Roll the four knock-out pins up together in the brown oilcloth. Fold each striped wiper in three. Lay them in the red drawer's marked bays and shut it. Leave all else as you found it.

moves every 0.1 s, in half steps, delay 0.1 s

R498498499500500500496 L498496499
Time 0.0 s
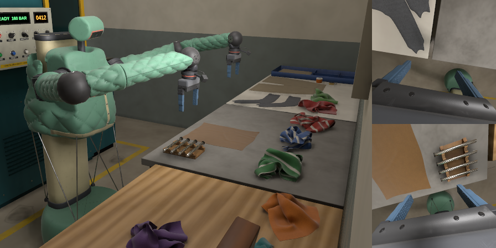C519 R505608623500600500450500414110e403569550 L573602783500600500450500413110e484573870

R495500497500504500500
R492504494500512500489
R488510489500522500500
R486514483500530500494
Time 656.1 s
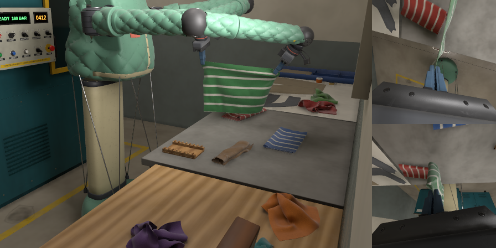C519 R610577675459581541456522413002e507517627 L525574718512597521456524413002e582497810

R516516539502498506500 L514506540
R511512530 L509504531502500501500
R506506519501500502500 L504502520
hold
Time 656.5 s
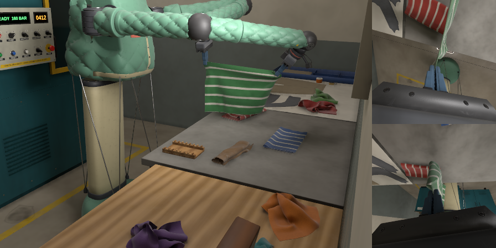C519 R613580682456579542456521413002e512521635 L528576725511597522456524413002e581499819

R498498499
hold
L496496501
hold
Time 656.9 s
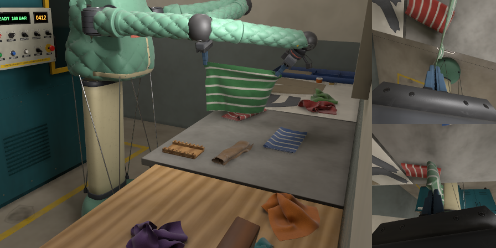C519 R613580681456579542456522413002e512521636 L528576724511597522456525413002e581499819

hold
L496498499
hold
hold
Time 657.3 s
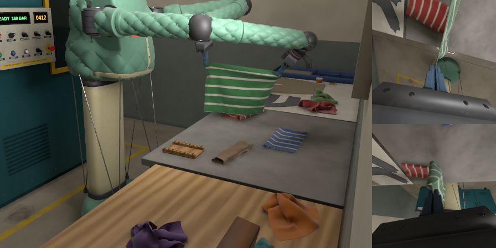C519 R613580682455579542456521413002e512521636 L528576725511597522456525413002e581499819

R496496499
hold
hold
hold
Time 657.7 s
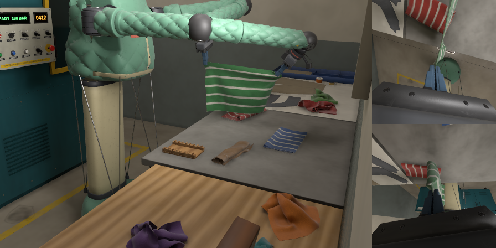C519 R613580682456579542456521413002e512521636 L528576725511597522456525413002e581499819

hold
hold
hold
hold
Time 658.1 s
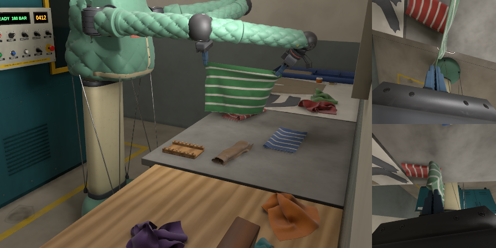C519 R613580682456579542456521413002e512521636 L528576725511597522456525413002e581499819

hold
hold
hold
hold
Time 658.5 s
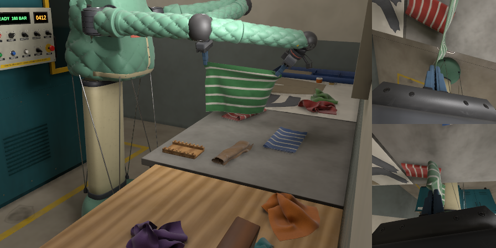C519 R613580682456579542456521413002e512521636 L528576725511597522456525413002e581499819

hold
hold
hold
hold
